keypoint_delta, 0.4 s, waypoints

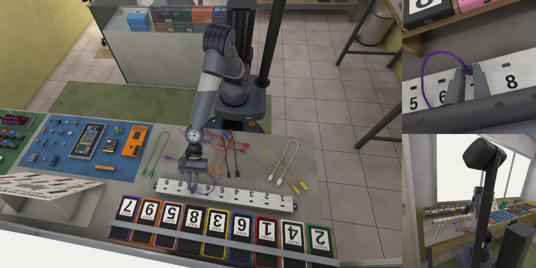R -103 844 287, -10 71 -70, -99 1 15, 15. Base. Camera 908, -7 84 54, 100 8 0

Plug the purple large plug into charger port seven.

R499505499485500503513500499 B500500500
